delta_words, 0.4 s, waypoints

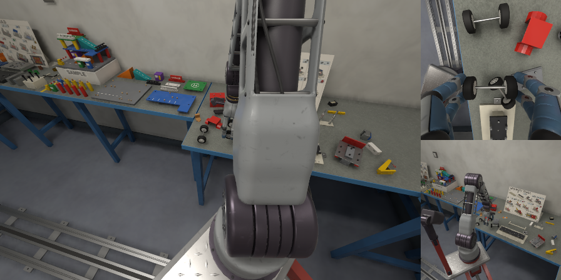R 88 515 550, 0 100 1, 25 0 97, 83, tips 18 -51 147, 18 48 147, -18 48 147, -18 -51 146. Base. Camera 1400, 0 73 68, 100 0 0

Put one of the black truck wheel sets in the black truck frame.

R right 134 up 10 near 16 tipaway 0 close 15t500518499i500471497m500472497r500531497 B500500500
